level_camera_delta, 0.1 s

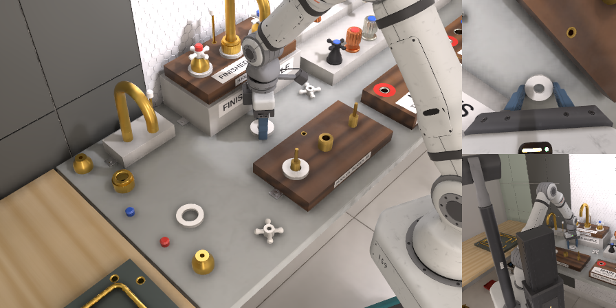R 50 881 958, 1 100 -1, 3 -1 -100, 57. Base. Camera 894, -2 71 70, 100 3 0

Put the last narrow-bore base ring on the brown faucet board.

R500498500500500500490 B500500500
